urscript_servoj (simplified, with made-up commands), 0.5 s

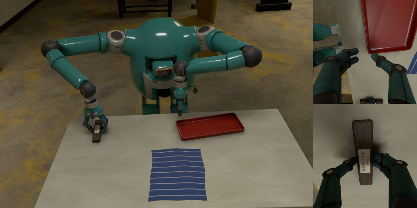R joints 87 89 -86 122 86 -67 -42, 395 -319 820, -1 1 -100, -11 99 1, 35, tips 0 -27 146, 12 26 147, -12 26 147. L joints 103 57 -83 134 -94 77 100, 326 89 874, 0 -5 -100, 100 1 0, 30, tips 0 24 145, 12 -23 146, -12 -23 146. Torso joints 434. Base. Camera 1506 76 1721, -82 -7 -56, -4 100 -6
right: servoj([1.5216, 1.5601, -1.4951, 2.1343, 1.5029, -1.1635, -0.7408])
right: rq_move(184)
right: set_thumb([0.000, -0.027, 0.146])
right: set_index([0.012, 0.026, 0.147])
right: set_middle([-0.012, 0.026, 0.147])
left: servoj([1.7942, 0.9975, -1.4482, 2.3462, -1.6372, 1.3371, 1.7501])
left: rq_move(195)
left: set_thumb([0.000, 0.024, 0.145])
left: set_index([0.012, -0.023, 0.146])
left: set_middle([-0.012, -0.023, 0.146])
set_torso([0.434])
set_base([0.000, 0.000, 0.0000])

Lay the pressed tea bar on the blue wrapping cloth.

right: servoj([1.6016, 1.5266, -1.4382, 2.1735, 1.5687, -1.2658, -0.8220])
right: rq_move(219)
right: set_thumb([0.000, -0.013, 0.141])
right: set_index([0.012, 0.015, 0.143])
right: set_middle([-0.012, 0.016, 0.143])
left: servoj([1.7936, 0.9982, -1.4485, 2.3454, -1.6372, 1.3365, 1.7486])
